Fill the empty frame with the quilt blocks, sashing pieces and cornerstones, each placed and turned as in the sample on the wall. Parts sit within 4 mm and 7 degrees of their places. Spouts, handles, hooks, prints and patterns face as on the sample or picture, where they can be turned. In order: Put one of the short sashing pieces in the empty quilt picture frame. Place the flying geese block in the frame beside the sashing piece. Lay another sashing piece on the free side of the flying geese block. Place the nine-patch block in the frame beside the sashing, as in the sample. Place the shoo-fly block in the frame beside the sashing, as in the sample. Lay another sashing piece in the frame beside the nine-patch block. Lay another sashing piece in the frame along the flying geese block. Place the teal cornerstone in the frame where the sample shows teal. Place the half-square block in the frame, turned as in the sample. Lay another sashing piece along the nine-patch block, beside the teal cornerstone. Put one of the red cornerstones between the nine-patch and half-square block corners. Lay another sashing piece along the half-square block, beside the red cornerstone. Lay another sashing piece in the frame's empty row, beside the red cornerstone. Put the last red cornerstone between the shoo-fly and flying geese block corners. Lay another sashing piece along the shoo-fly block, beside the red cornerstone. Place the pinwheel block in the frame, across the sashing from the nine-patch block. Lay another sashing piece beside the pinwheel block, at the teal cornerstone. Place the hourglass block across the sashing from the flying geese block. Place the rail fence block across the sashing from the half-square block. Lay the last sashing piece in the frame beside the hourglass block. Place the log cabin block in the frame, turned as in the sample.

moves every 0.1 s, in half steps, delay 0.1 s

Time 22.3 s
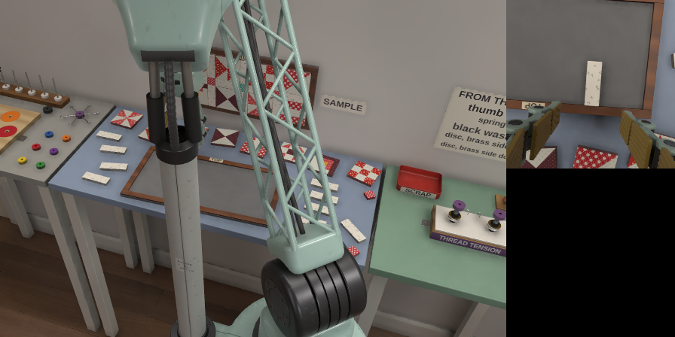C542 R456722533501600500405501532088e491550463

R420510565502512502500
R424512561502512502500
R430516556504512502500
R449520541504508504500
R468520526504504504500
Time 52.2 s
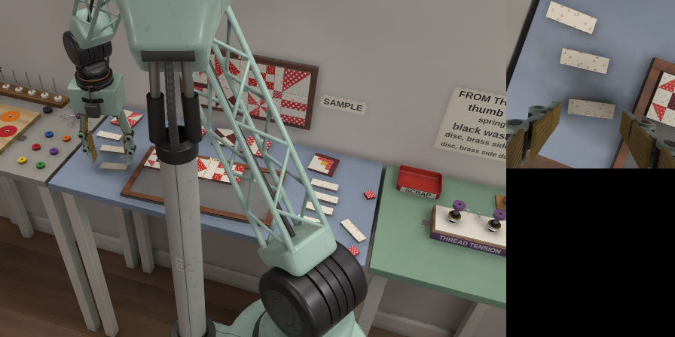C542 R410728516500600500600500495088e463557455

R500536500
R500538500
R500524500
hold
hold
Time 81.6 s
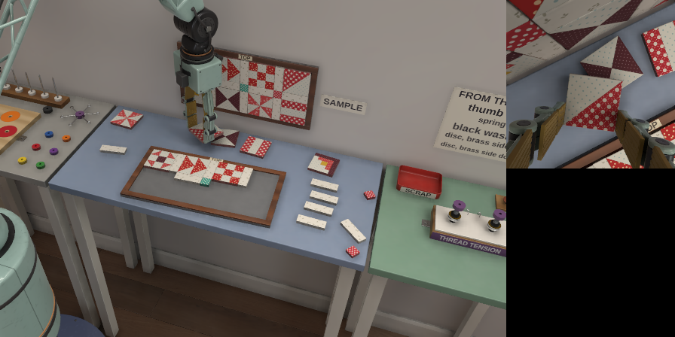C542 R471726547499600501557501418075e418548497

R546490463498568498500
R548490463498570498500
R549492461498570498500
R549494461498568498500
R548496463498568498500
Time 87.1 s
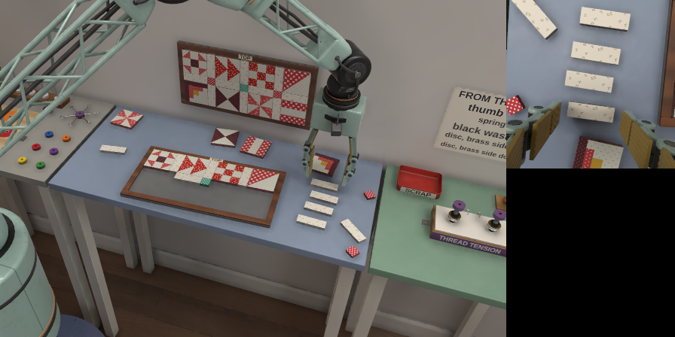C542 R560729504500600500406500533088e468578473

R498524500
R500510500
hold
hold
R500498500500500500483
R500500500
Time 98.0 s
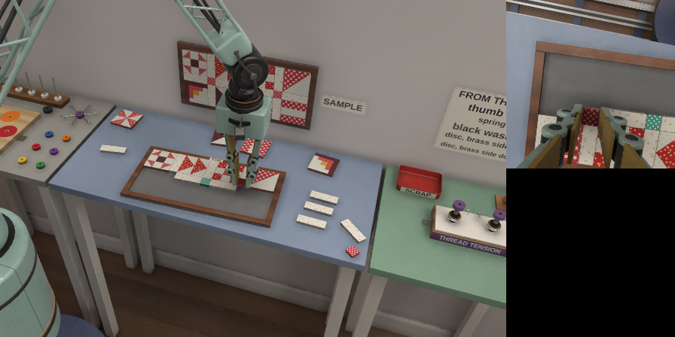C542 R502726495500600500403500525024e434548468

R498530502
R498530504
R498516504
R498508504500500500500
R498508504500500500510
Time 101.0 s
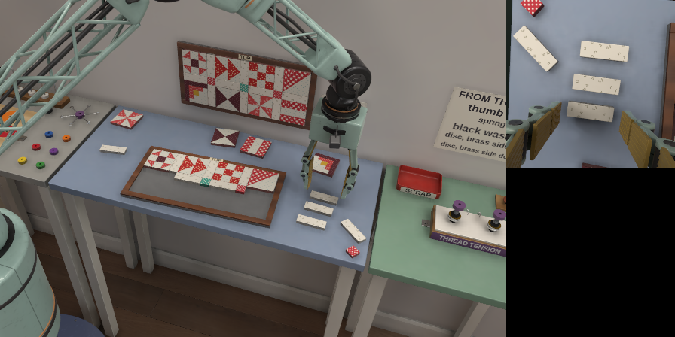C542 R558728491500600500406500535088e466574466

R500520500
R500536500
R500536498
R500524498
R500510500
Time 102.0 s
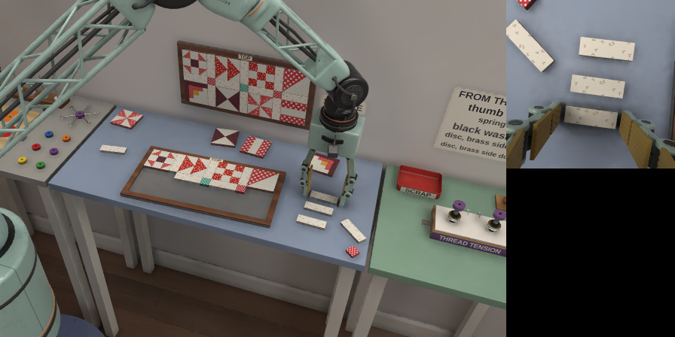C542 R559735491500600500406500535084e469577467

hold
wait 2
R500492500500500500495
R500480500
R492468499
R480464499500498500500
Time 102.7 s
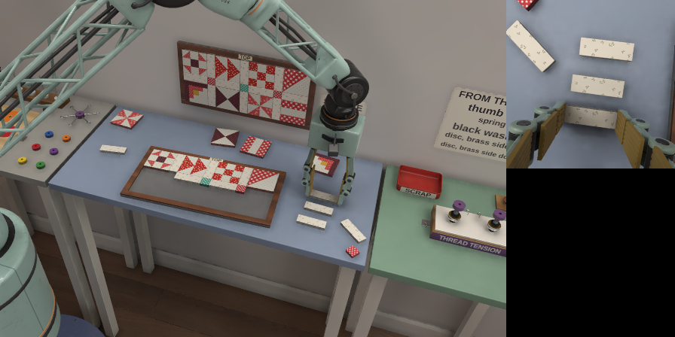C542 R559733491500600500406500535075e468576467

R458464499500496500500
R432466502500494502500
R414474502500494504500
R408482502500494504500
R408488500500494504500
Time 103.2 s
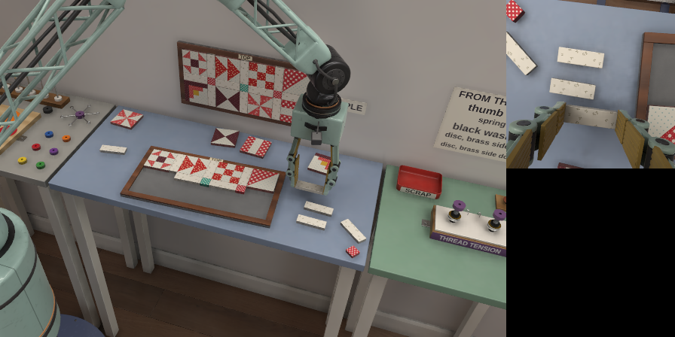C542 R545724491501600500405501532075e457565466

R408494500500494504500
R410500500500494504500
R414506500500494504500
R430508501
R452514501500498504500
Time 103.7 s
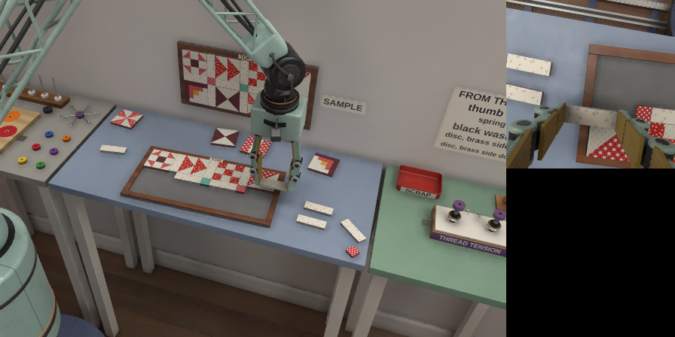C542 R521723491502600500404502526075e443553466

R474514500500498504500
hold
hold
hold
hold
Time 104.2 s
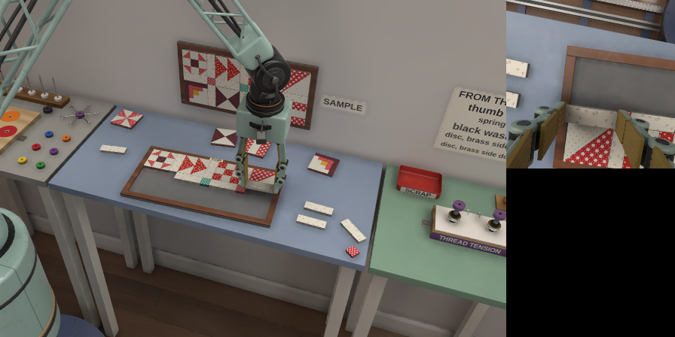C542 R514725491500600500403500525075e441552466

R500514500
R498528502
R498528502
R498514502
R498508504
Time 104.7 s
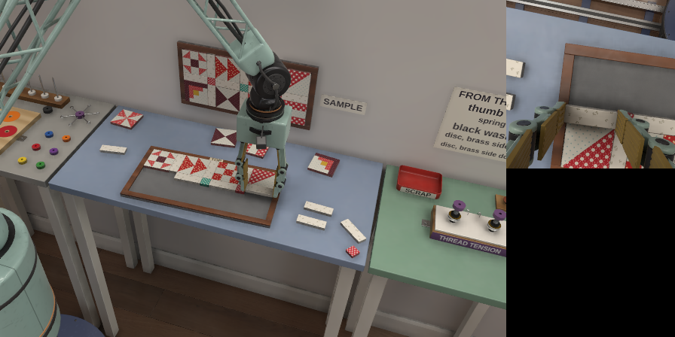C542 R514730492500600500403500525075e444554467

R496508506
R498506504
R500504502500500500510
R500504502500500500507
hold
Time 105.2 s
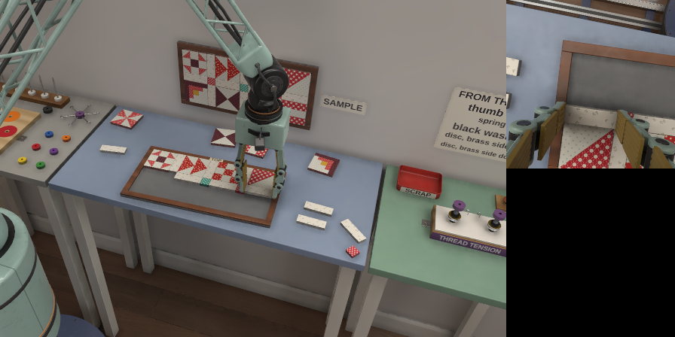C542 R514731493500600500403500525075e444555468

hold
R500498500
R500486500
R502476498500500500460
R512470493500496500460
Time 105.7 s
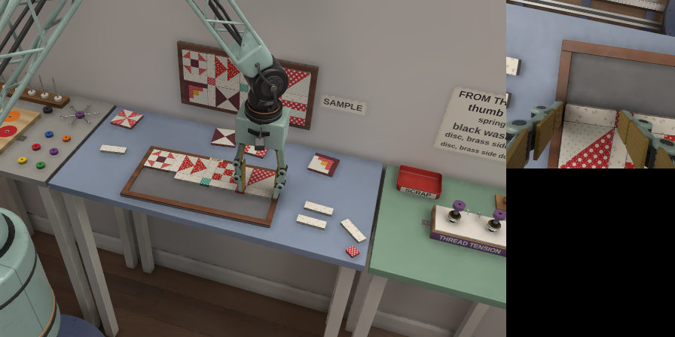C542 R514731493500600500403500525082e444554468

R527474486500490500463
R552476473500480502500
R575482461500472502500
R589488456500468500500
R589490454500468498500
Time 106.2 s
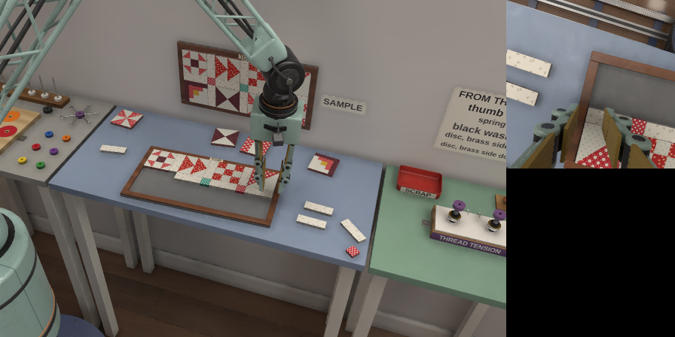C542 R524724487499600500401499512036e446554464

R589492456498468498500
R589496454498468498500
R589502456498468496500
R587504454500468496500
R587506455500468496500
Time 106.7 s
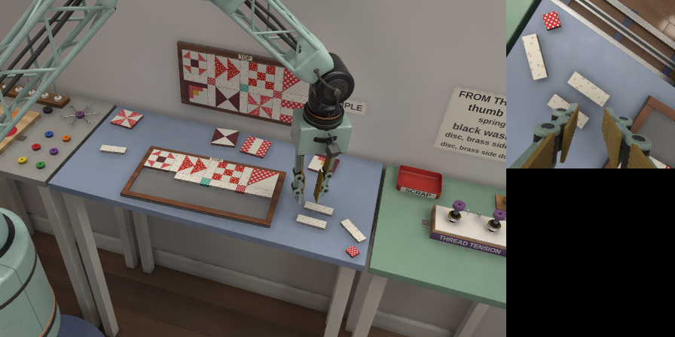C542 R547722475499600500402499482036e458564457

R587510453498468496500
R585514457498470496500
R579518461498474496500
R558522472500480496500
R535522482500486496500
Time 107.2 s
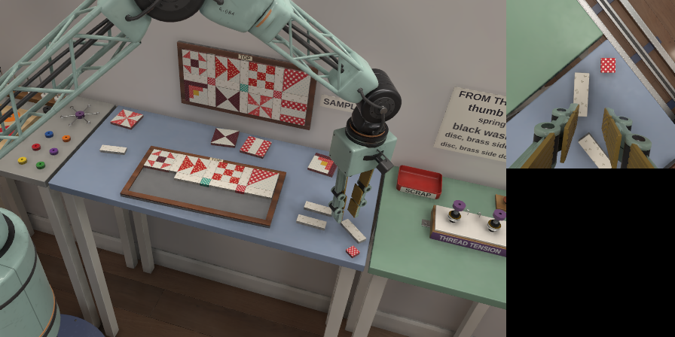C542 R569725464498600500410499456036e472577451

R514514493
R504508498
R500500500
hold
R500504502
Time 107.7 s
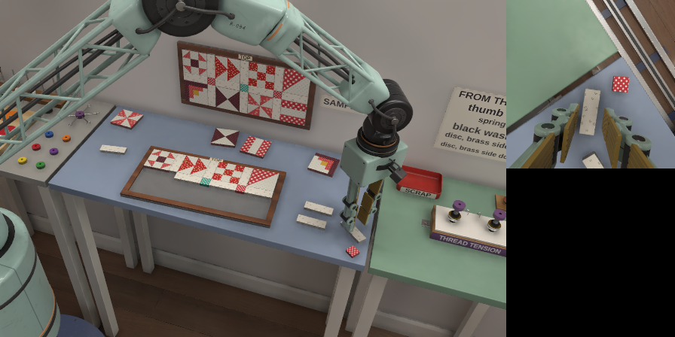C542 R574728461500600500413500450036e475581449

R500520502
R500538502
R500540502
R500526502
R502510500
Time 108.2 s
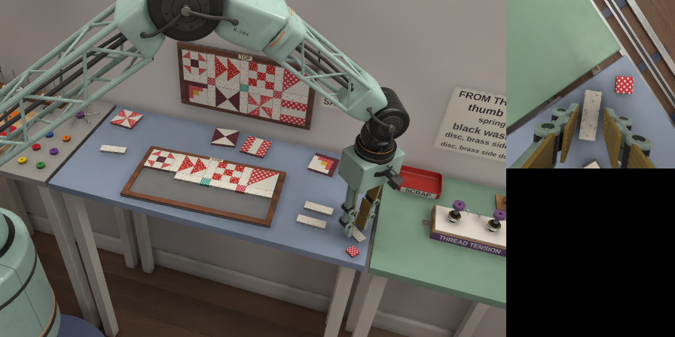C542 R574734462500600500413500450036e477583450

hold
R500500500
R498500500500500500484
hold
R500500500
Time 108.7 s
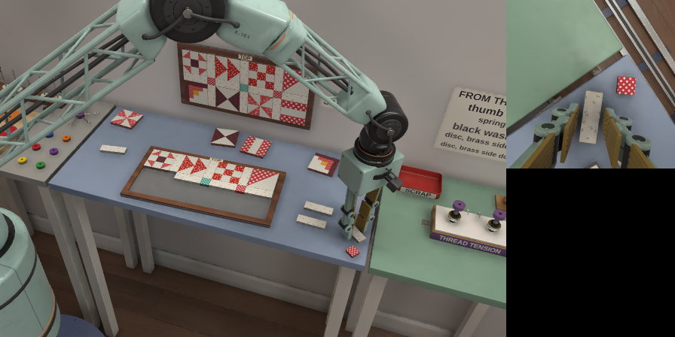C542 R574735462500600500413500450036e477584450

hold
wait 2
R500498500500500500494
R500488500
R498476500
R488466503500504500500
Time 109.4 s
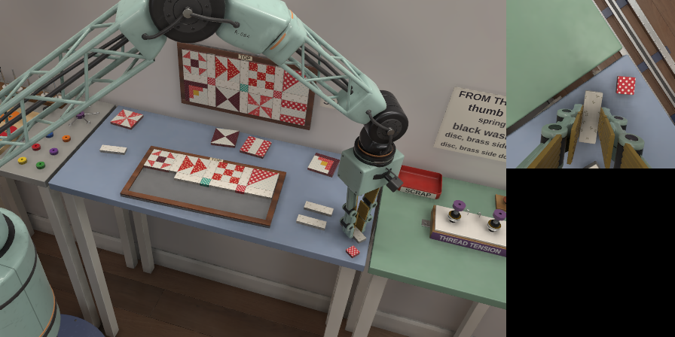C542 R574734462500600500413500450024e477584450

R471464508500508500500
R443466516500516500500
R416472523500524502500
R404476526498528502500
R404480526500528504500
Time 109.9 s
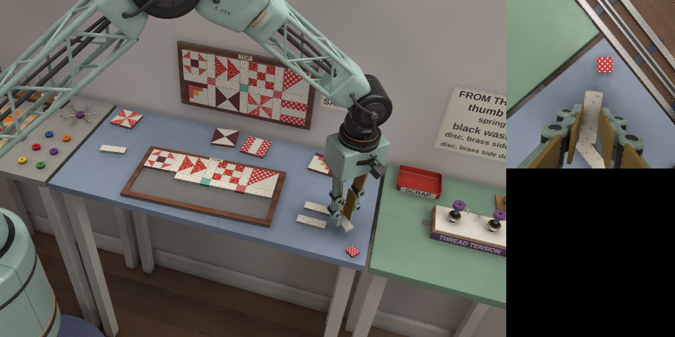C542 R563726465501600500408501460024e467572451

R404484526500528504500
R404488526502528504500
R402490526500528504500
R404494526500528506500
R404498526500528506500
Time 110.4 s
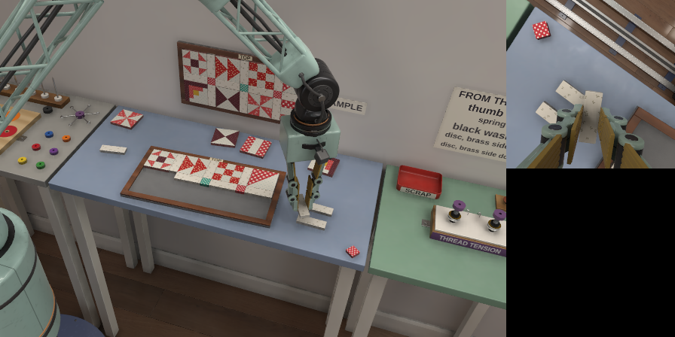C542 R538722472503600500401503485024e451557455

R404502526502526504500
R404504526502526504500
R406506526502528504500
R410508524502526504500
R417512521500524504500
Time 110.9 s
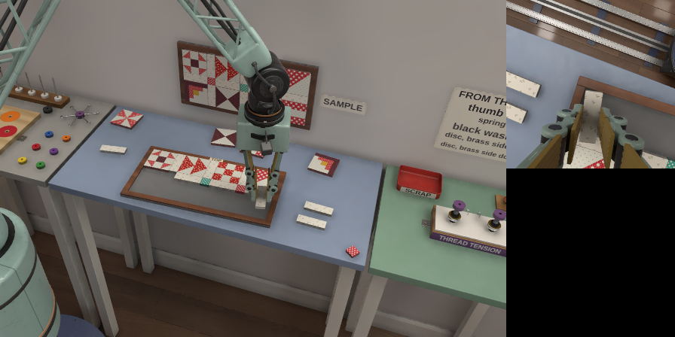C542 R512723479502600500401502511024e437548459

R439514516500518504500
R463516512500512504500
R484512505
hold
hold
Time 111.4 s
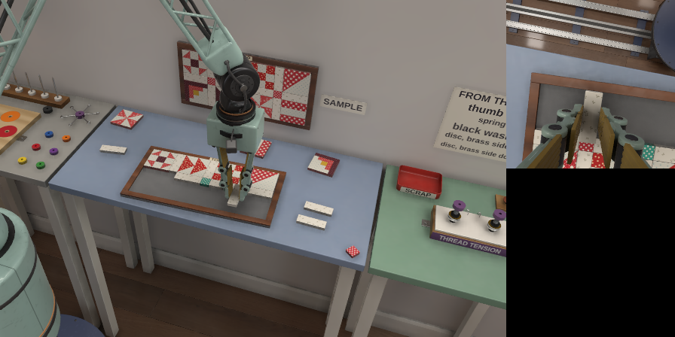C542 R498726483501600499403501525024e432545462

hold
R502514502
R502528502
R502528502
R500516502
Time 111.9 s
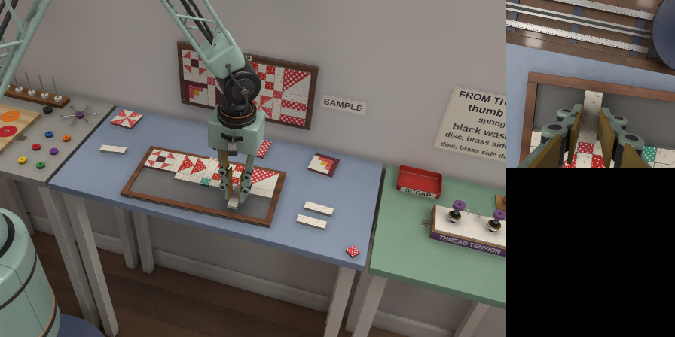C542 R498729483500600500403500525024e435547463

R500508504
R502508504
R502508502
R500508502
R500508500
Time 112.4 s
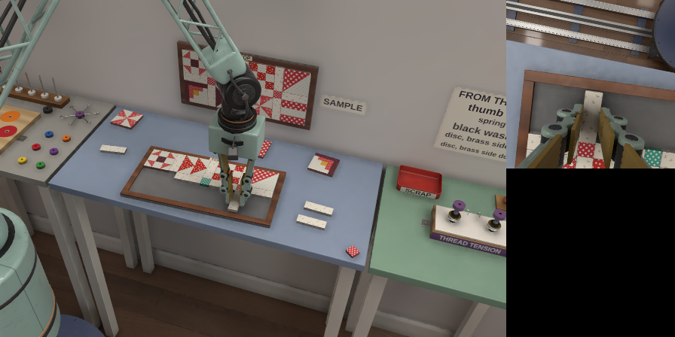C542 R498732484500600499403500525024e437548464

R500506500502500500510
R500504500502500500507
R500502500500500500500
hold
R500498500
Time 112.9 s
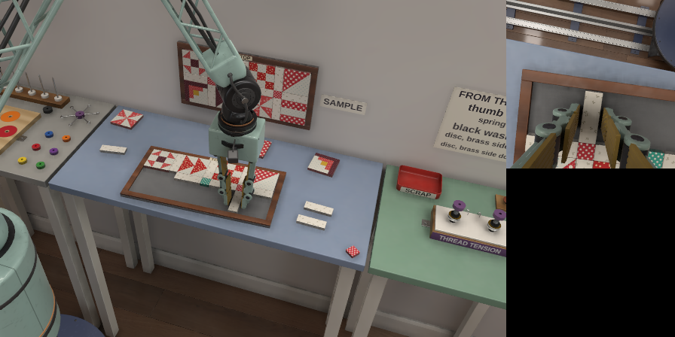C542 R498733484500600500403500525033e438549464

R500486500
R502474498500500500506
R512468493500496500500
R527470486500490500500
R554474471500482502500
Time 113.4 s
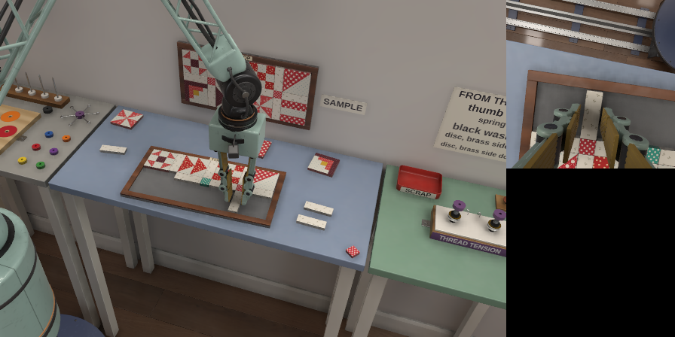C542 R499729483501600500403501524036e436547463

R581476459500474500500
R593482450500472500500
R593484450500470500500
R593490450498470498500
R593494450498470498500
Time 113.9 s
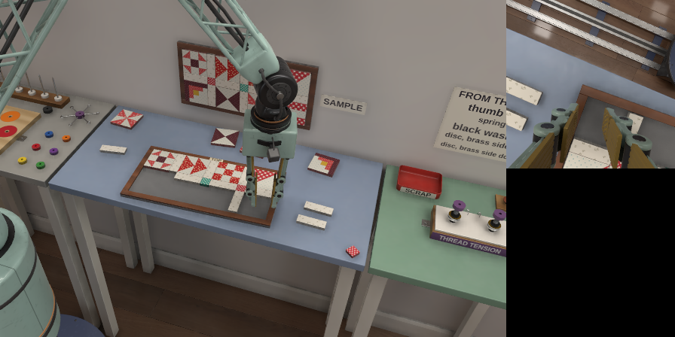C542 R519723473499600501400499502037e443551455

R591496452498470496500
R593500452498470496500
R593502452498470496500
R593506450498472496500
R591508450500472496500
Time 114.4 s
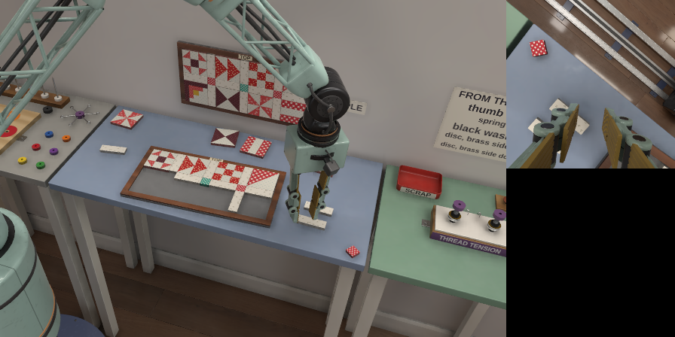C542 R543722460498600500404499474037e456560448

R591512452500470496500
R589516454498472496500
R581518459498474496500
R560522468498480496500
R537524480498488496500
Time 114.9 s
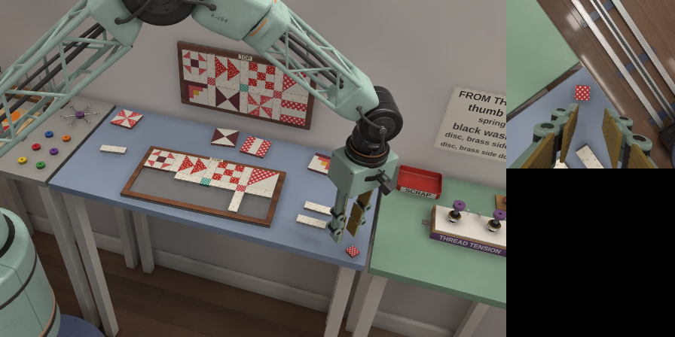C542 R566724448498600501414499450037e470574441

R516516493
hold
R498500500
hold
R500500500500500498500
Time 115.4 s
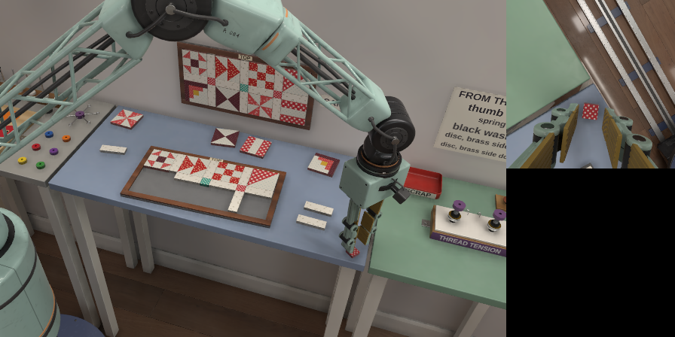C542 R571728445499600500416499445037e473578440

hold
R500510500
R500530500
R500538502
R500530502
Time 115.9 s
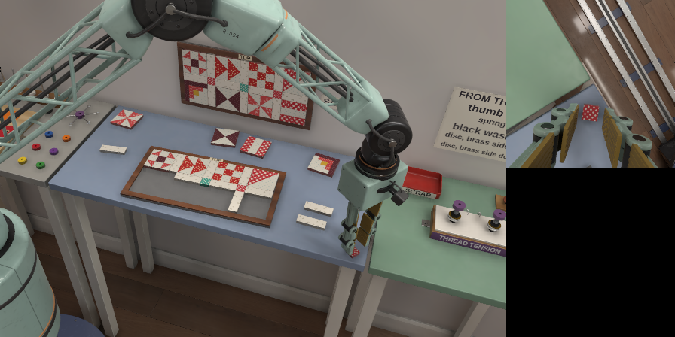C542 R571730445500600500416500445037e474579440

R500516500
hold
R500502500500500500483
hold
R500500500
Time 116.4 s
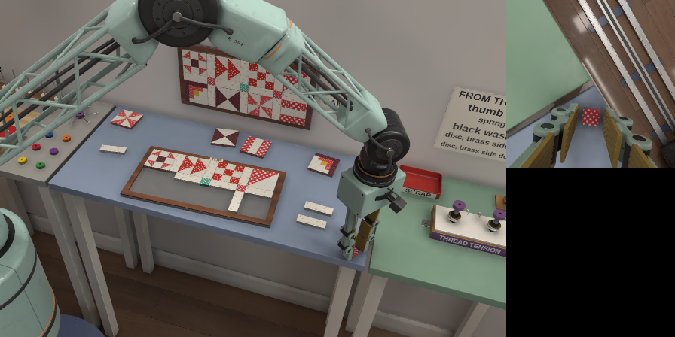C542 R571735445500600500416500445036e476581441

hold
hold
R500500500500500500494
R500494500
R500482500
R492470503500496500500
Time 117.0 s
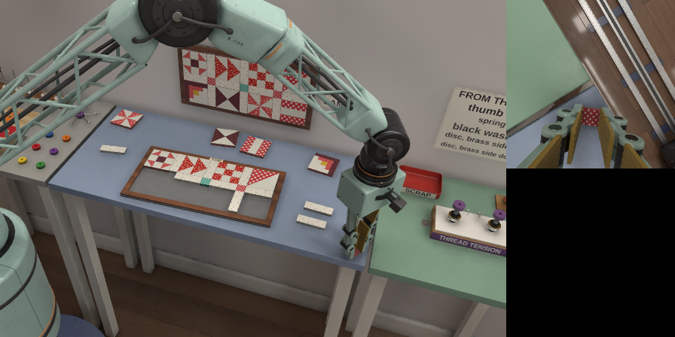C542 R571734445500600500416500445024e476581441

R479468511500490500500
R456470523500476500500
R427472539500460500500
R407476550500450502500
R400478552500446502500
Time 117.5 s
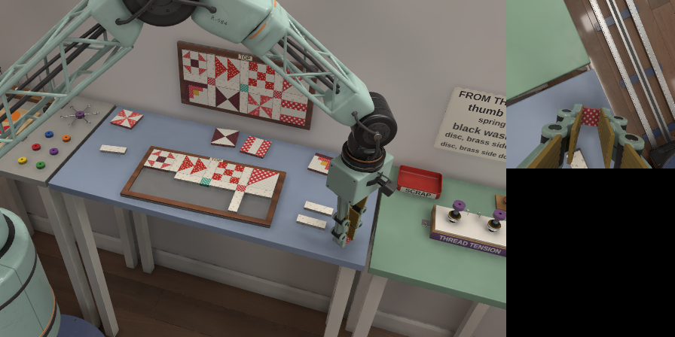C542 R562727450501600500427501432024e467571443

R400482552500446504500
R400484552500446506500
R402486552500446506500
R403486550500444506500
R400488552500446504500
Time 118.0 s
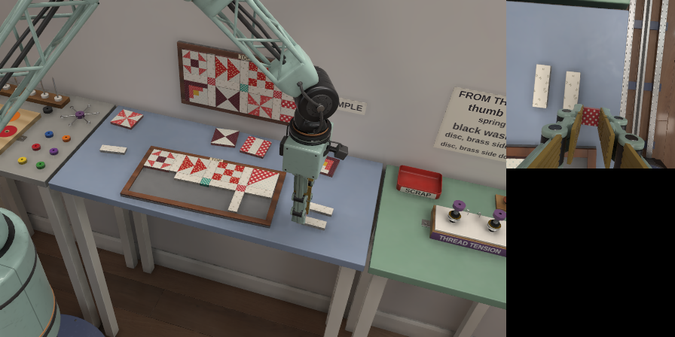C542 R536722463502600499469500405024e450556451

R400492552502446504500
R400494552502446506500
R403496550500444506500
R402498552500446504500
R400498552502446504500
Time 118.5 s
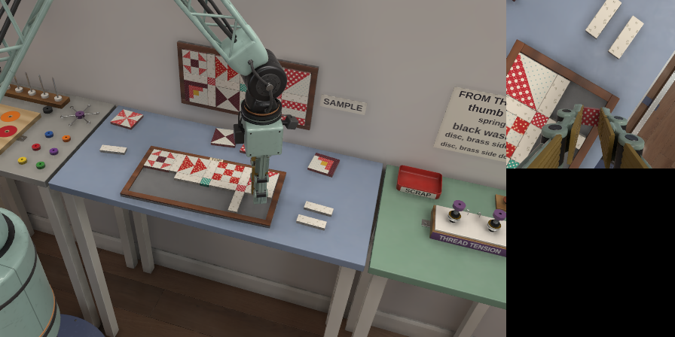C542 R510720477502600499519499402024e435546458

R400500552502446504500
R402502552502446506500
R402504552500446504500
R402506552502446504500
R402508552502446504500
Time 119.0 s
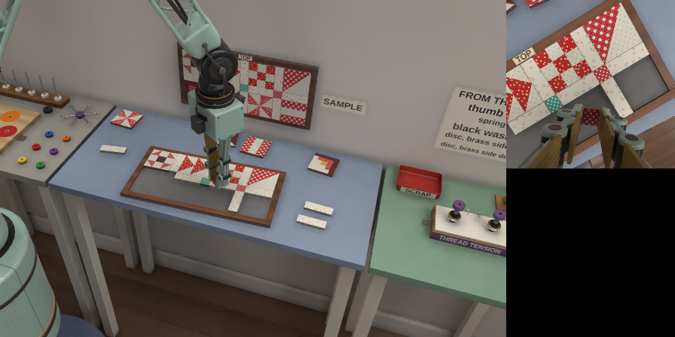C542 R484720490502600499564498423024e420539465

R402510552502446504500
R404512552502446504500
R409512548502448504500
R425514539502458506500
R448518527502472506500
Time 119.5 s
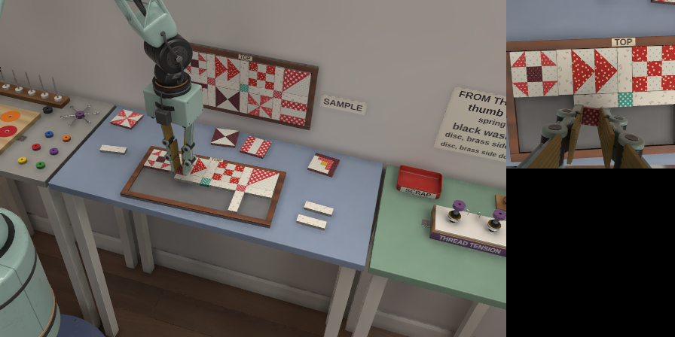C542 R459723504503600499593497462024e408535473

R473516516502486506500
R490508505502494504500
R500502502
R502500500
hold
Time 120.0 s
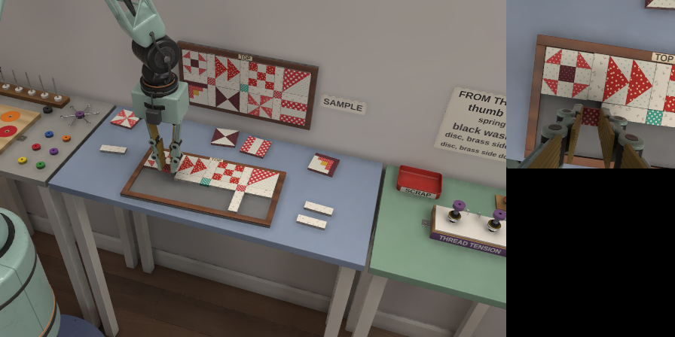C542 R451725507500600500597500476024e407536477

hold
R500516502
R502530502
R504530502
R504516502
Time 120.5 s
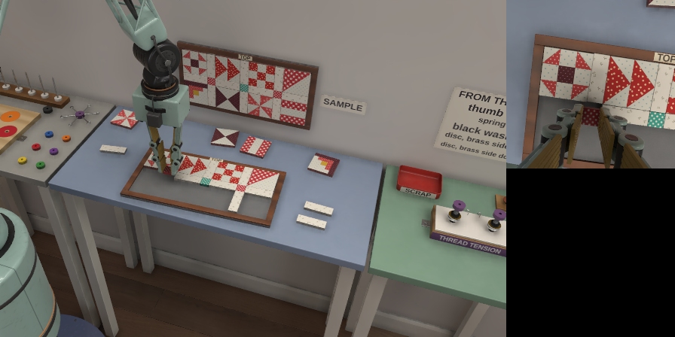C542 R451729508500600500597500476024e410537479

R504508502
R504506502500500500510
R504504502500500500507
hold
hold
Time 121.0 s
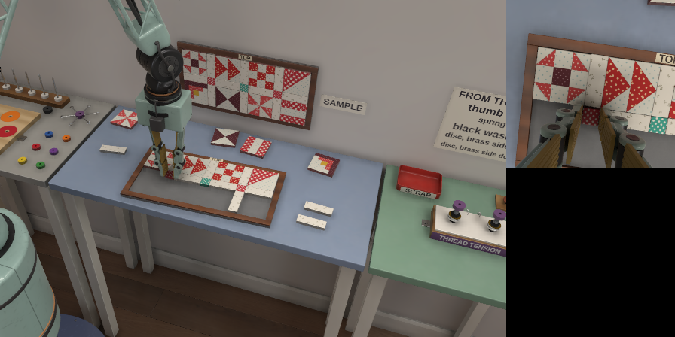C542 R452732508500600500597500476032e413539481

R500498500
R500488500
R498476502500500500540
R486470507500500500540
R469470518500498500540
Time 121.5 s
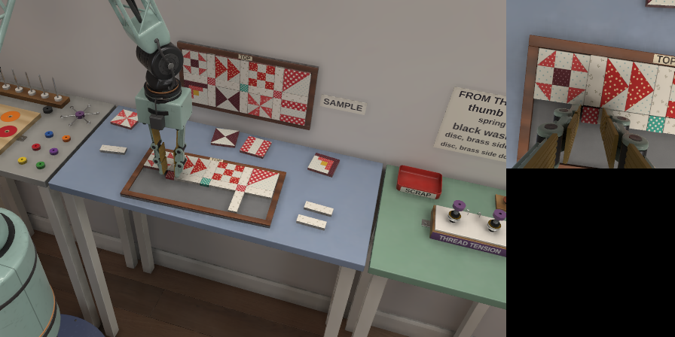C542 R452729508500600500597500475031e411538479

R440476536500496500540
R416480553500494500535
R404488560500494500500
R402492560502494502500
R400498560502492504500
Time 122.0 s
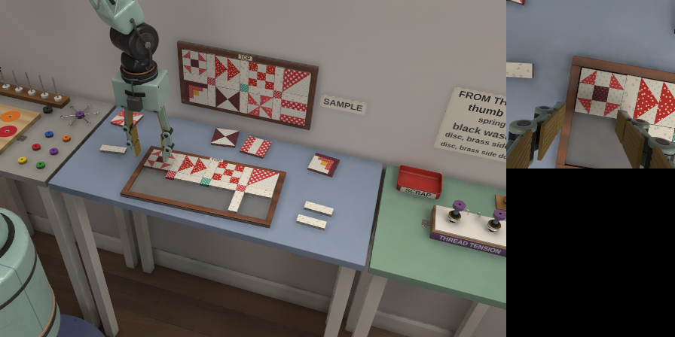C542 R436723519502600499598498479082e396533482

R402504560502492504500
R406512558504492504500
R414516553504494506500
R437522540504496506500
R460524526
